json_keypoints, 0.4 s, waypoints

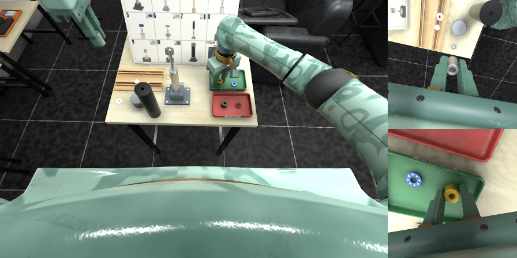R 546 -104 802, -1 0 -100, -47 88 0, 26. L 481 236 1047, 0 1 -100, -100 2 0, 17. Base. Head 0 69. Camera 133 0 1321, 36 0 -93, 0 -100 0
{"right": {"points": [546.6, -103.4, 922.0, 556.8, -123.9, 802.1, 535.1, -83.6, 802.0]}, "left": {"points": [481.1, 235.0, 1167.3, 462.5, 236.3, 1047.3, 499.5, 235.6, 1047.3]}, "base": [0.0, 0.0, 0.000], "head": [0.001, 1.198]}

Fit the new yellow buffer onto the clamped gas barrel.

{"right": {"points": [546.1, -102.9, 925.4, 554.8, -120.6, 805.4, 536.2, -86.1, 805.4]}, "left": {"points": [481.1, 235.2, 1167.3, 464.9, 236.5, 1047.3, 496.9, 235.8, 1047.3]}, "base": [-0.2, 0.2, 0.000]}
